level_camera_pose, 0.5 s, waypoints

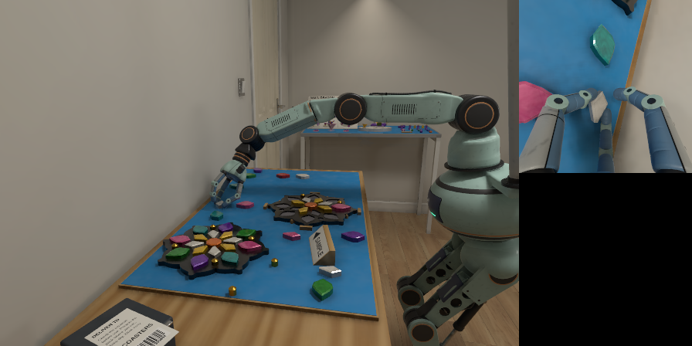R -151 399 1107, -47 76 -44, -87 -32 38, 30, tips 0 -22 147, 19 11 147, -21 13 147. Base. Camera 433, -1 26 96, 100 3 0
R462600527453576456413468538030t500500500i500500500m500500500 B500500500

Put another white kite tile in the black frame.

R464593526453576456413468538028t500501499i500500499m501498499
